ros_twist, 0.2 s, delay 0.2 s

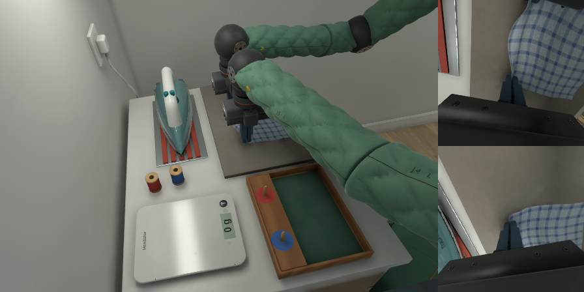R 734 -399 25, 0 0 -100, -100 -4 0, 2. L 727 -262 26, 1 -1 -100, -100 -3 -1, 2. Base. Camera 867 286 566, -8 -70 -71, -98 18 -6

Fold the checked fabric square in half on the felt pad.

right_twist: {linear: {x: -0.050, y: -0.003, z: 0.092}, angular: {x: 0.05, y: -0.71, z: 0.00}}
right_gripper: {position: 0.002}
left_twist: {linear: {x: -0.052, y: -0.003, z: 0.093}, angular: {x: 0.00, y: -0.70, z: 0.01}}
left_gripper: {position: 0.001}
cmd_vel: {linear: {x: 0.000, y: 0.000}, angular: {z: 0.00}}
